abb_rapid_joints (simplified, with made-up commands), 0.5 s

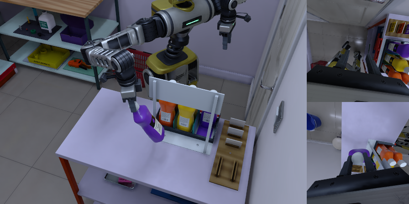R joints 110 83 -83 87 -83 112 128, 378 -495 309, 7 10 -99, -86 52 -1, 33. L joints 138 33 -103 134 -57 79 122, 262 101 289, 12 7 -99, 49 -87 0, 50. Torso joints 479. Base. Camera 1049 -859 1103, -58 39 -72, 56 83 0
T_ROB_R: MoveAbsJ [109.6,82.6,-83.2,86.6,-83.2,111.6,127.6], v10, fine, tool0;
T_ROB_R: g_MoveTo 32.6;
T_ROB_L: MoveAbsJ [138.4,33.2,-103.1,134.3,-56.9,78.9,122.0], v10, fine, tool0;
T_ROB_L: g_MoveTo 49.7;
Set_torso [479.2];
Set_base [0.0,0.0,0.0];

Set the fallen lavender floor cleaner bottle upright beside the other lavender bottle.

T_ROB_R: MoveAbsJ [109.8,82.7,-82.9,86.5,-82.8,111.8,127.7], v400, fine, tool0;
T_ROB_R: g_MoveTo 23.2;
T_ROB_L: MoveAbsJ [138.4,33.4,-103.2,134.5,-56.9,78.9,122.0], v150, fine, tool0;
Set_base [0.0,0.0,-14.0];
